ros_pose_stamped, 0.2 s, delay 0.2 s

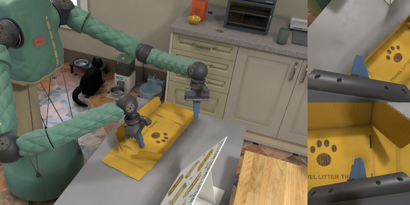R 846 -230 17, 35 2 -94, 6 -100 0, 0. L 1014 -3 95, 20 -35 -91, -88 -47 -1, 0. Camera 1305 -1240 1010, -31 76 -57, 91 42 6
right_pose: {position: {x: 0.8456, y: -0.2300, z: 0.0173}, orientation: {x: -0.984, y: -0.029, z: -0.178, w: 0.004}}
right_gripper: {position: 0.0000}
left_pose: {position: {x: 1.0143, y: -0.0034, z: 0.0952}, orientation: {x: 0.839, y: -0.504, z: 0.180, w: 0.104}}
left_gripper: {position: 0.0000}

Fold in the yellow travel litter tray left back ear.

right_pose: {position: {x: 0.8455, y: -0.2296, z: 0.0047}, orientation: {x: -0.984, y: -0.031, z: -0.174, w: 0.005}}
left_pose: {position: {x: 1.0315, y: 0.0469, z: 0.0729}, orientation: {x: 0.901, y: -0.376, z: 0.200, w: 0.081}}
left_gripper: {position: 0.0001}
